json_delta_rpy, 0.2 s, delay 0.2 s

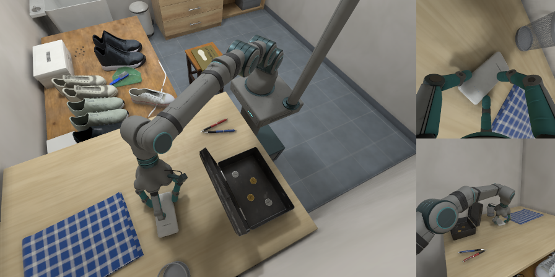R 720 441 34, 12 51 -86, 94 23 26, 67, tips 0 -45 179, 34 19 177, -39 25 178. Camera 637 625 723, -21 -45 -87, -91 42 0

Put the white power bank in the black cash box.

{"arm": {"position": {"x": -9.1, "y": -31.6, "z": 0.1}, "thumb": {"thumb_x": 0.0, "thumb_y": -1.0, "thumb_z": 0.0}, "index": {"index_x": 2.1, "index_y": 1.0, "index_z": 0.0}, "middle": {"middle_x": -2.3, "middle_y": 1.1, "middle_z": 0.2}}}
